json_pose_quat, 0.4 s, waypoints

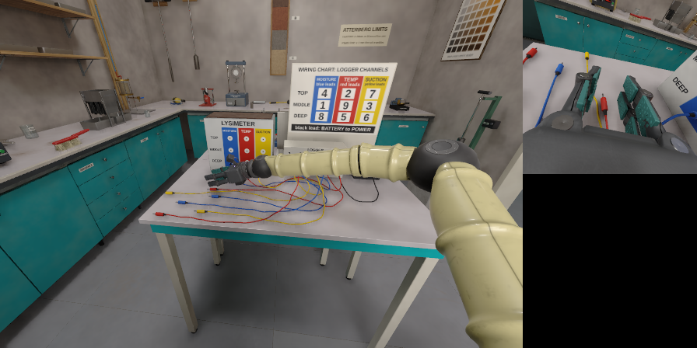R 838 279 918, 19 92 -35, 98 -20 0, 41. Base. Camera 141 9 1318, 88 9 -47, 10 -99 0
{"arm": {"position": [0.838, 0.279, 0.918], "rotation": [0.361, -0.638, -0.519, -0.440], "gripper": 0.041}, "base": [0.000, 0.000, 0.000]}

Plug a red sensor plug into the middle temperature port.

{"arm": {"position": [0.839, 0.280, 0.916], "rotation": [0.363, -0.636, -0.522, -0.438]}}
